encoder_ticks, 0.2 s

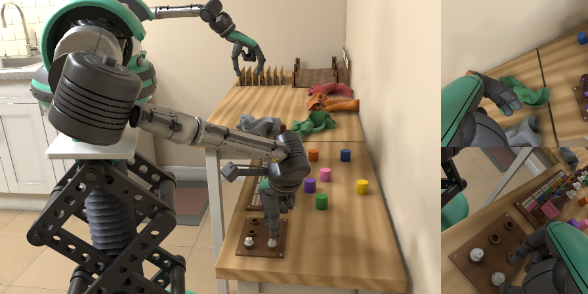R joints 73 86 -96 109 120 -54 -86, 345 -300 57, -1 0 -100, 0 100 0, 12, tips 15 28 124, 15 67 125, 7 43 74, -10 40 66, -21 39 60. L joints 77 100 -68 135 72 -61 42, 406 330 251, -1 -1 -100, -100 0 1, 43, tips 15 -18 125, 24 -76 126, 7 -76 125, -10 -40 66, -21 -39 60. Torso joints 263. Camera 199 -1050 524, 7 93 -35, 99 -10 -7
2884,3022,958,3292,3417,1433,1072,12,15,28,124,15,67,125,7,43,74,-10,40,66,-21,39,60,2928,3191,1278,3587,2870,1353,2523,43,15,-18,125,24,-76,126,7,-76,125,-10,-40,66,-21,-39,60,263

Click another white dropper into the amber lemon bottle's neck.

2883,3020,958,3291,3415,1435,1073,13,15,28,124,15,67,125,6,43,74,-10,40,66,-21,39,59,2928,3190,1278,3587,2870,1353,2523,43,15,-18,125,24,-77,126,7,-77,125,-10,-40,66,-21,-39,59,263
